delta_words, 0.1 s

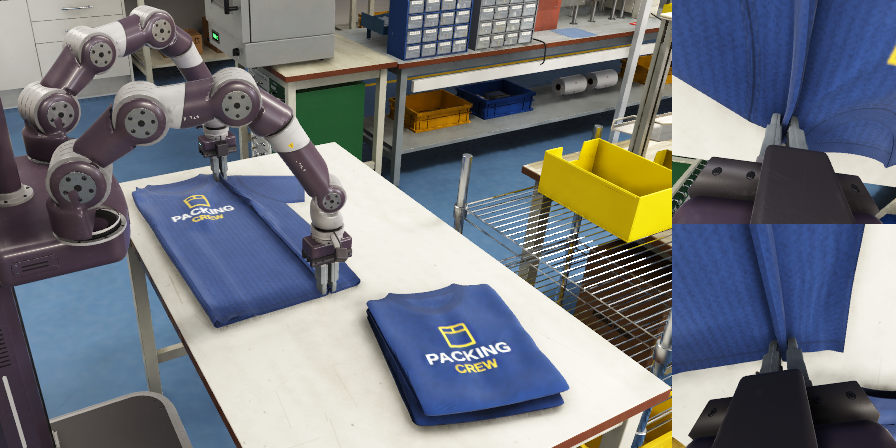R -3 822 1177, 0 100 0, 88 0 48, 13. L -315 822 1715, 1 100 1, -87 1 -48, 12. Base. Camera 1637, 1 49 87, 100 -2 0

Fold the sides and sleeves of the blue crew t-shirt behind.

R left 3 down 3 near 2 close 6 L left 3 down 3 near 2 tipaway 0 close 6
